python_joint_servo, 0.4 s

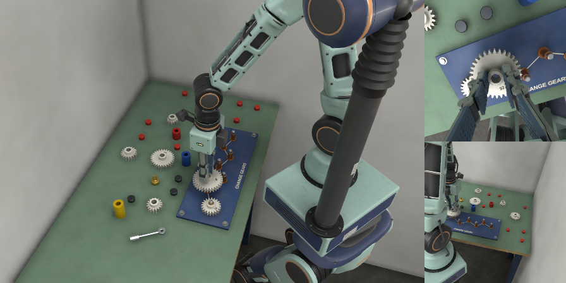R joints -12 12 38 135 -13 36 28, 246 242 89, 0 0 -100, 54 -84 0, 24. Torso joints 363. Camera -399 715 992, 57 -43 -70, -59 -81 2
arm.servo_j([-0.218, 0.215, 0.667, 2.359, -0.226, 0.623, 0.491])
arm.gripper.move(0.024)
torso.move(0.363)

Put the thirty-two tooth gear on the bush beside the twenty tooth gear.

arm.servo_j([-0.216, 0.223, 0.676, 2.361, -0.250, 0.618, 0.523])
arm.gripper.move(0.000)
